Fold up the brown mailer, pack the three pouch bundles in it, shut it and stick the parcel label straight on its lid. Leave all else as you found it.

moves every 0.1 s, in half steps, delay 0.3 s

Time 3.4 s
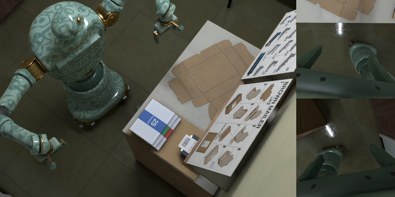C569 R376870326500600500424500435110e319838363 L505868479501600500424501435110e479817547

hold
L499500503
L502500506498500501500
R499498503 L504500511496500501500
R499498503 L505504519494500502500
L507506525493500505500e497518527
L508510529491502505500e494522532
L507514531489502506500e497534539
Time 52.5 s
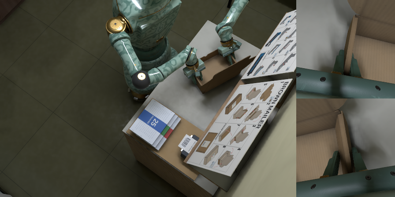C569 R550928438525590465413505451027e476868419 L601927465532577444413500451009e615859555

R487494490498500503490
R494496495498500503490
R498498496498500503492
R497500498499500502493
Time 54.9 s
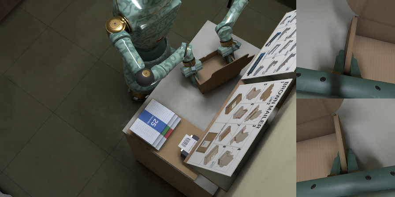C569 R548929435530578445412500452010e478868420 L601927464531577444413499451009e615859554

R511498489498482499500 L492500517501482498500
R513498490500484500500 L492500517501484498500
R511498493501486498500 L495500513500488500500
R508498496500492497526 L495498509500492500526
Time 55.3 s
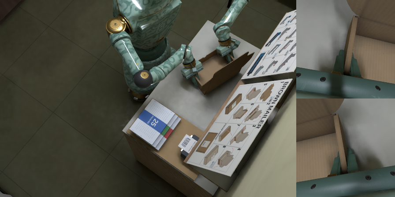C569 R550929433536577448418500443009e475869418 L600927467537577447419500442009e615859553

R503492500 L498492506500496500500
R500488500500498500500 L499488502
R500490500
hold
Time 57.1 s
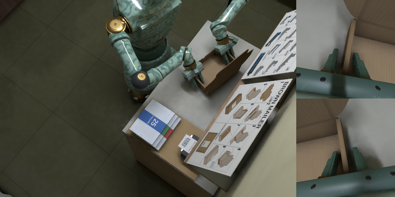C569 R552927432540577451422500438035e473869417 L599925469541577450423499436035e615858552

R499450502498500499500e486480512 L497452500e492498519
R499448502e487476513 L497446500e492490517
R500454500e487474513 L499452502e492486514
R500460500e489476514 L500460500e491482511
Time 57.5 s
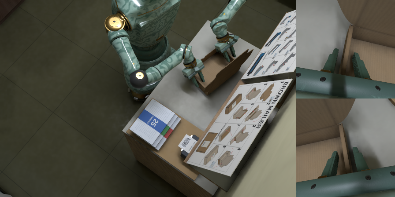C569 R552918432540577450422500437035e470867419 L599917469541576450423500436035e614858556

R500460500e489474514 L500462500e490480510
R499458502e489474514 L500458500e490480510
R499458502e490474513 L497458500e490480510
R500462500e492476514 L497462500e489480507
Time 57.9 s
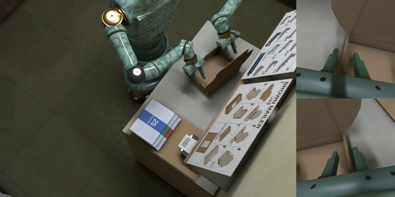C569 R552910432540577450422500438035e468862421 L599908469541576450423500436035e613856558

R500462500e492478514 L500464500e489482507
R500462500e492482514 L500462500e488484509
R500466503e492488517 L498466499e487490507
R500478503e492496517 L498478499502500501500e487496507
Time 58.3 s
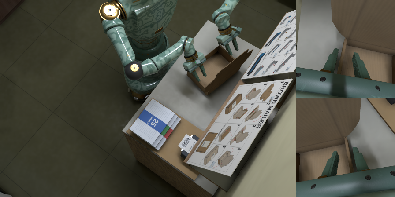C569 R552900431540577450422500438035e466855425 L599898469541576450423500436035e610850560

Re493510512 Le491510505
R498500499503500500500
R500500497 L500500500
hold
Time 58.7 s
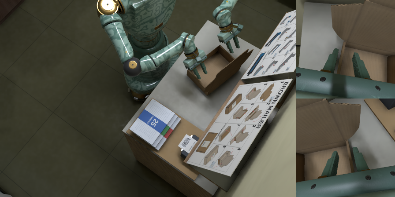C569 R552895432540577450422500438035e465854429 L599893469541577451423500436035e607849562

hold
R490490477493470492504 L525494504493532499504
R480486454491440485509 L549488508486562499509
R477484452492434484500 L554482509482566496500
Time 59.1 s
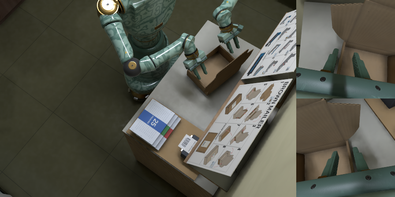C569 R552895431540578451422501438035e464855428 L599893469541577451423500436035e607850562

R478484457491440485500 L545482510482560496500e499472573
R484488459493444487503 L543486506485556496503
R496492464497446490500e447466489 L542490498488554499500
R503494467499448494503 L537492488493554499503e500510487
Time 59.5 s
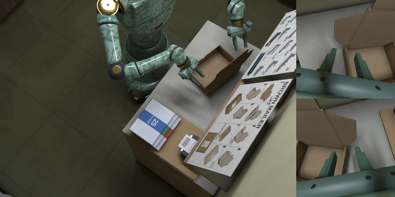C569 R547893422565570470457502410044e441854423 L609891471514570431403497477044e608846581

R509494466498448496500 L534496483496554499500e500528464
R511496466498448496500e517508501 L525498481496554502500
R515496468500448497500e537532508 L522498479498554503500
R525498491500458497500 L502496471497542500500
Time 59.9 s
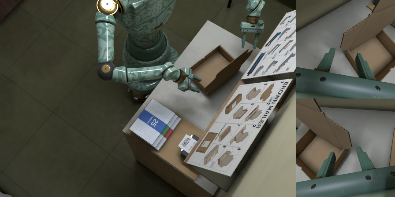C569 R547892415574567495491503400050e434849421 L617890470489567426401497512050e608846581

R538498517500470497495 L479496466497526500495
R539498528 L466498469500512500500
R532496530500496500460 L466498476500504500460
R517498524500498500460 L473500489500500500460
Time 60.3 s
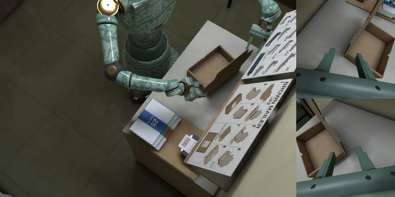C569 R552892411573565520524503403050e442853422 L619890464463565433411497546050e607851567

R504498518500500500485 L482500501500500500485
R499498514 L486500505
hold
hold
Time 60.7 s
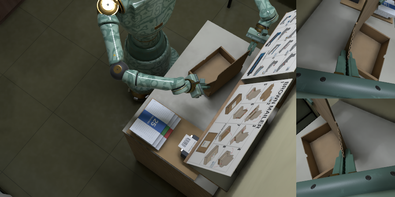C569 R557892415572565524529503404003e449854424 L613890460461565435413497549002e607852562

hold
R503500512500520500500 L487500500502478501500
R501500521499542502500 L480500502503456500500
R499502527499550502500 L478500506501450498500
R502502527500552503500e498492499 L479502501501448498500
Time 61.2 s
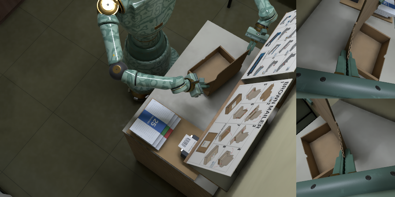C569 R557892416573565522526503403002e446853423 L613890461463565434412497547002e607851566

R506504522500552503500e513520505 L480502500503446500500
R507504521500552503500e530528511 L478502498503448500500
R508504519500552503500 L477504497502448501500e497524485
R512504517500558503500 L479504494504442501500e491546465
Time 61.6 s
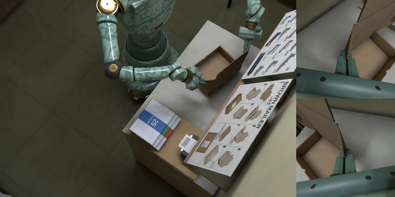C569 R556891420575566490485502401002e444851422 L610889462493566425400498507002e608846575

R513506515500564503500 L481504492504436501500
R513506513500564503500 L483502489503438500500
R511506511502554501534 L486502489500448500534
R506504505502528501500 L492502494500472500500
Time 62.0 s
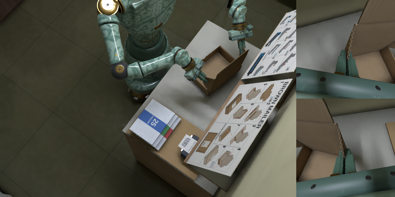C569 R558891423562566457443500418002e457857426 L606889461528567431408500462002e607853567

R499502502500500500536 L499500502500500500539
R479498501501474498500 L502498520500526503500
R458498505501454498510 L505498542500546503510
R431496510501448498500e380482459 L504496569499552502500
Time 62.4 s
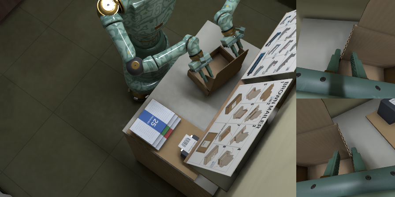C569 R559892424544567440420499440049e467859431 L604890460548566443424500435048e605856559

R409496515498452499494e365478468 L503496591497548500488
R409500513483454509500 L513500581508544483500
R423508501462456523489 L524508554521540460476
R435512489449456529500 L531514535525538448500
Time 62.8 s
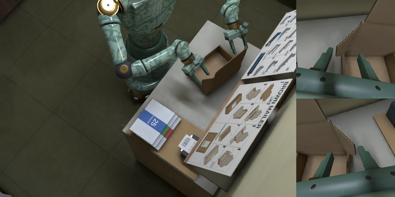C569 R551891425559567455439500421060e450857425 L605890468531567432409499458060e607852575

R437512486447456529494 L534516531526536447488
R435510490447458529500 L533512536527536445500
R435510489447458529494 L530510536527536445488
R436510488447458529500 L533510533526536444500
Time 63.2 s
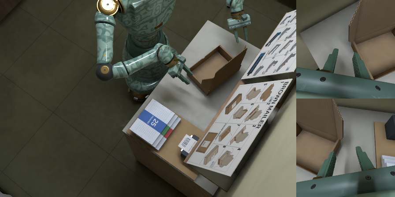C569 R534892425564565461471473408049e430852422 L610891482526569432404526490036e606846590

R437510489447458529495 L534512531526536444488
R439510490447456529500e439476513 L533512533526536447500
R436510491448458528500e435476518 L531510532526536447500
R426518481455470516500 L521506522517524462500
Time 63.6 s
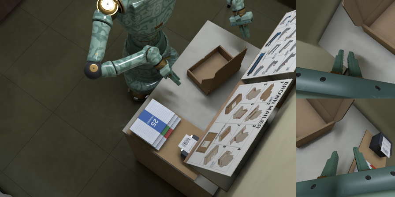C569 R518895423564562455515432428032e414847424 L618894490539569438429565527000e605844595

R415530469466482499500 L507502508
R406538462475492486500 L500498500501500498500
R404540458480498480497
R402542456482502478497
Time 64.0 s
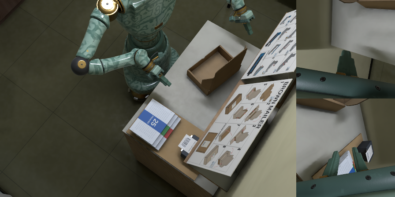C569 R502898419568555451542417464032e395845431 L624896495547564440460577550000e604844598

R402542459482502478500
R412542457482500478500
R439538452485498480500
R457536448486498482500
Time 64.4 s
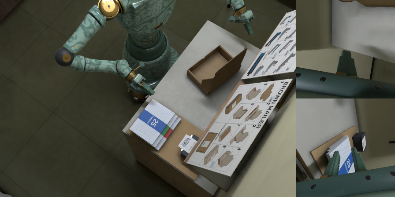C569 R480908410575537445529407478029e381844443 L624896495547565440460576550000e604844598

R462534445488500483500e526530483
R470526457491500485500
R486510479
R495502496498502499500
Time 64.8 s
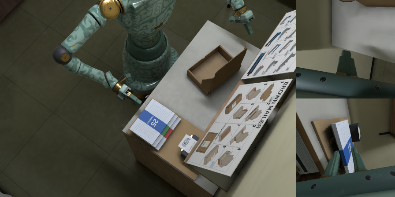C569 R467917399580519443516402489029e383848441 L624896495547565440460576550000e604844598

hold
hold
R517500488
R533500475500498500500
